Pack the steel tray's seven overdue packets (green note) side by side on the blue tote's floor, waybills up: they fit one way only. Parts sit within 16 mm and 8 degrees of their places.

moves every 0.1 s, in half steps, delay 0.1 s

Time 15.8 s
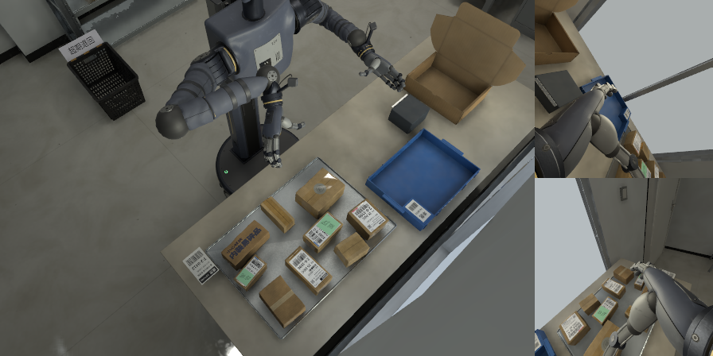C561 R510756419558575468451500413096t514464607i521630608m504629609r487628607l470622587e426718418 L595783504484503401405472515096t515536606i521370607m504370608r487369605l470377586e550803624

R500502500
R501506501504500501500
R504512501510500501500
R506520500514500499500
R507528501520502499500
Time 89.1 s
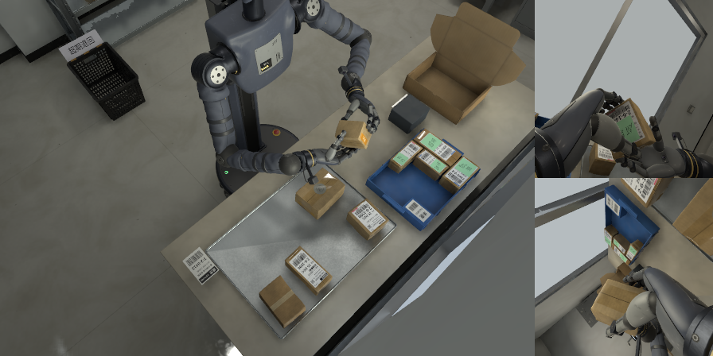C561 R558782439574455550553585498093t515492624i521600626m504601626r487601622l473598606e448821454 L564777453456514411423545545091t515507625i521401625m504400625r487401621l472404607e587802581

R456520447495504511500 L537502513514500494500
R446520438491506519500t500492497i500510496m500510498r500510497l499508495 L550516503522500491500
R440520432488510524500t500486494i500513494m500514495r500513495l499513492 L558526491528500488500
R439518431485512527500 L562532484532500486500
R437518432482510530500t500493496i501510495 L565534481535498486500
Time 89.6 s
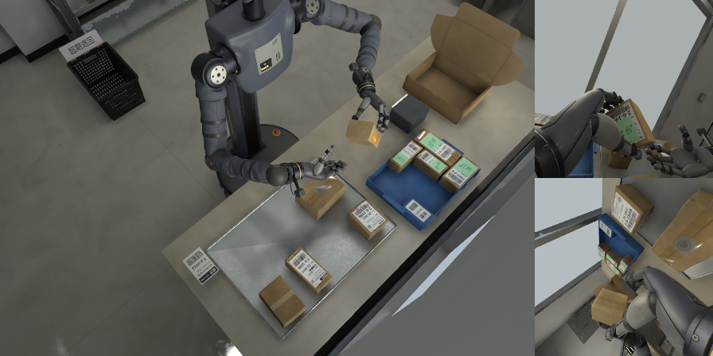C561 R545789423583471548539591488096t515483621i520607624m503612622r487612618l472607600e435815445 L577782454458534416426542553092t515508624i521401625m504401625r487401621l472404607e599782584

R436518431482510530500i501507496 L566536480535498486500
R436518431484512532500i501506496 L563536480536498485500
R437518432484512532500i500505497l500501499 L563534480536498485500e526410461
R437518432484512532500i500504497 L564534478536500485500e521406454
R437520432484512532500i500504497 L564534478535500486500e514414447
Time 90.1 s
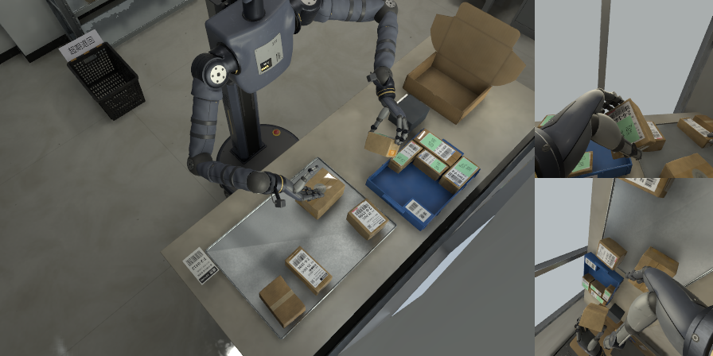C561 R530795406591501542512595472096t515479618i521611622m503615621r488615617l472611598e425806436 L593792450465562430430532564092t515508624i521401625m504401625r487401621l472404607e606763578

R439520434484512532500i500504497l500502498 L563536477535498486500e508420439
R439518434484510532500i500504497 L562536479536498485500
R439520434485510530500i500504497l499503498 L562536479536498485500
R439518434482512530500i500504497 L564534478535498483500
R440518435482512530500i500504497 L566536477535498484500e484470421
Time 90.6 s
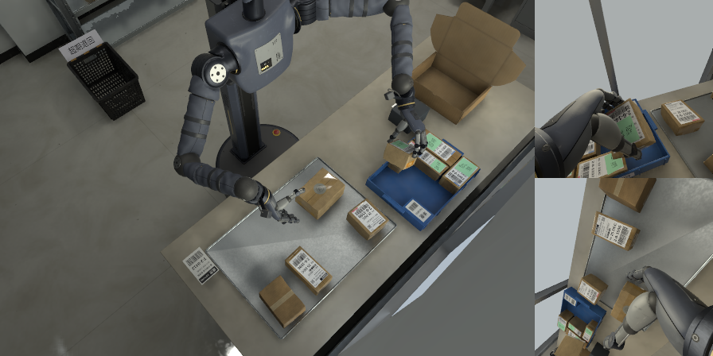C561 R511802385589536528478588458096t515479618i521611622m503615621r488615617l472611598e415793429 L613804444476587457433517572092t515508624i521401625m504401625r487401621l472404607e606738556

R440520435484512532500l500501499 L563536477535498486500
R440520435484512532500 L559540479535500486500
R440520435484512532500i501504497 L552534480529500486500
R442520434484512532500i501504497 L541528483524500489500
R442518434484512532500i500504497 L525518491515500493500
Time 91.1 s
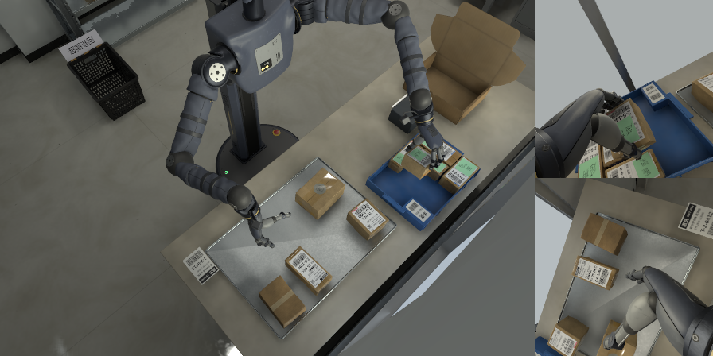C561 R496808368578561513452572450096t515479618i521611622m503615621r488615617l472612596e413787426 L628814440487598484434504575092t515508624i521401625m504401625r487401621l472404607e602740540

R442520436484512532500i500504497 L511506497
R442520436482512530500i500504497 Lt501477503i501513502m499507501r501506501
R442520436482512530500i500504497
R443520435484512532500i500504497
R444524434484512532500i500504497
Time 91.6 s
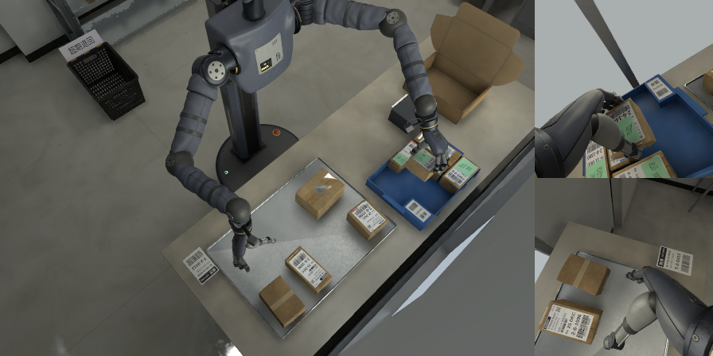C561 R477815348555583493427544447096t515479618i521611622m503615621r488615617l472613596e416782422 L632816439490599490434501575091t516508624i521402625m503401626r488401622l472404607e600742535

R444524434482512530500i501503497
R445522436482512530500i501503497 Lt498477503r500505501
R445522436482512530500i501503497
R446522438482512530500i500504497
R453520445485510527500i500504497
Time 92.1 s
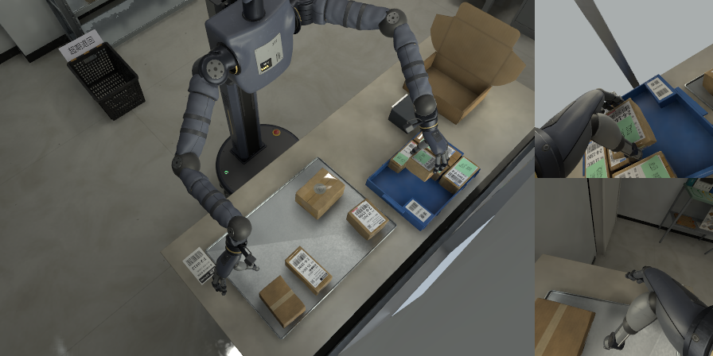C561 R462821331531592477414516451096t515479618i521611622m503615621r488615617l472613596e421781420 L632816439490599490434501575091t516508624i522402625m503401626r488401622l472404607e600742535

R466516457488508522500i500504497
R478510474492506514500i500504497
R491506489i500504497
Ri500504497
Ri500504497
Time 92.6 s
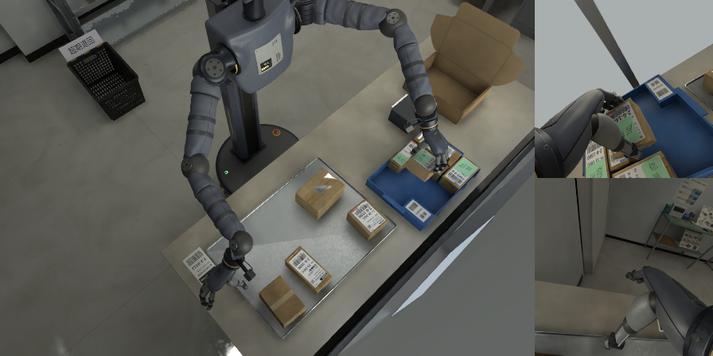C561 R453825320513594467410497456096t515479618i521611622m503615621r488615617l472613596e429781418 L632816439490599490434501575091t515508624i522402625m503401626r488401622l472404607e600742535

Ri500504497
hold
Le506522508
Ri501504497e496494499 Le509540517
Ri501504497e496492499 Le507546515
Ri500504497 Le505546515
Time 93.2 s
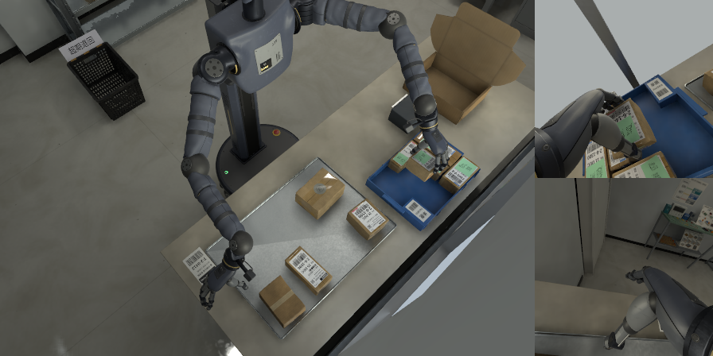C561 R453825320513593467410497456096t515479618i521611622m503615621r488615617l472613596e428780418 L632816439490599490434501575091t515508624i522402625m503401626r488401622l472404607e601749538

Ri500504497 Le503544508
Ri500504497 Le500546508
Ri500504497 Le499546504
Ri500504497 Le496546504
Ri500504497 Le493548502
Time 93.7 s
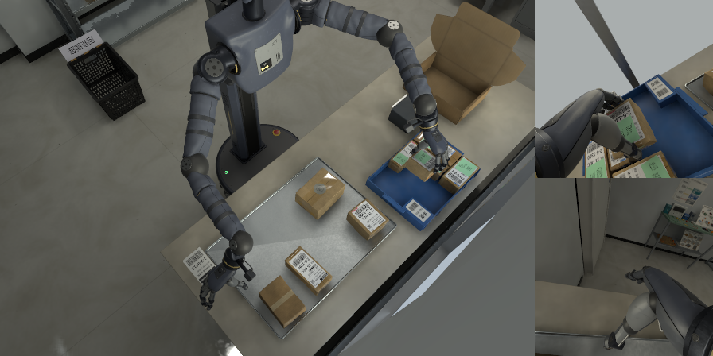C561 R453825320513594467410497456096t515479618i521611622m503615621r488615617l472613596e428780418 L632816439490599490434501575091t515508624i522402625m503401626r488401622l472404607e601759540

Ri501504497 Le490548499
Ri501504497 Le487546496
Ri501503497 Le486544495
Ri500503497 Le483544492
Ri500504497 Le480544489
